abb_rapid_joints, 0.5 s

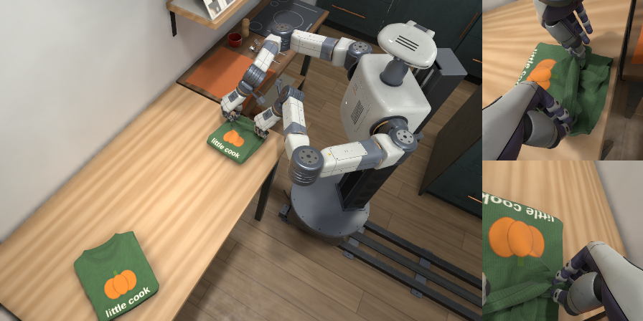R joints 80 38 -80 103 -121 76 -133, 582 -107 847, -8 -8 -99, 94 32 -10, 2, tips 15 32 124, 22 48 125, 3 49 126, -13 50 122, -28 52 110. L joints 94 16 -95 113 64 -89 110, 454 -41 847, -16 -11 -98, -97 -16 17, 0, tips 15 -41 124, 21 -52 126, 4 -52 125, -13 -50 122, -29 -52 110. Torso joints 565. Base. Camera 703 823 1917, -11 -55 -83, -99 9 7
T_ROB_R: MoveAbsJ [80.4,37.6,-79.8,103.1,-120.9,76.1,-133.4], vmax, fine, tool0;
T_ROB_R: g_MoveTo 1.6;
T_ROB_R: Set_thumb [15.4,32.0,124.2];
T_ROB_R: Set_index [21.7,48.4,125.0];
T_ROB_R: Set_middle [2.8,48.8,125.7];
T_ROB_R: Set_ring [-13.1,49.7,122.5];
T_ROB_R: Set_little [-28.4,51.7,110.2];
T_ROB_L: MoveAbsJ [93.6,15.7,-95.3,113.4,64.4,-88.9,110.2], vmax, fine, tool0;
T_ROB_L: g_MoveTo 0.0;
T_ROB_L: Set_thumb [14.9,-40.7,123.8];
T_ROB_L: Set_index [21.2,-51.9,126.0];
T_ROB_L: Set_middle [3.8,-52.0,124.9];
T_ROB_L: Set_ring [-13.1,-50.0,122.4];
T_ROB_L: Set_little [-28.5,-51.9,109.9];
Set_torso [565.0];
Set_base [0.0,0.0,0.0];

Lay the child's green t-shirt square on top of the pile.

T_ROB_R: MoveAbsJ [80.1,38.9,-79.8,105.1,-121.0,76.3,-132.8], vmax, fine, tool0;
T_ROB_R: g_MoveTo 47.1;
T_ROB_R: Set_thumb [15.1,15.7,124.3];
T_ROB_R: Set_index [20.5,78.0,125.3];
T_ROB_R: Set_middle [4.4,78.2,125.2];
T_ROB_R: Set_ring [-12.5,78.7,122.0];
T_ROB_R: Set_little [-27.3,80.1,109.3];
T_ROB_L: MoveAbsJ [93.4,14.9,-95.2,114.1,64.4,-89.6,111.5], vmax, fine, tool0;
T_ROB_L: g_MoveTo 47.3;
T_ROB_L: Set_thumb [15.0,-15.7,124.2];
T_ROB_L: Set_index [21.3,-77.2,125.0];
T_ROB_L: Set_middle [3.9,-77.8,125.4];
T_ROB_L: Set_ring [-13.0,-77.0,121.7];
T_ROB_L: Set_little [-27.3,-80.1,109.3];
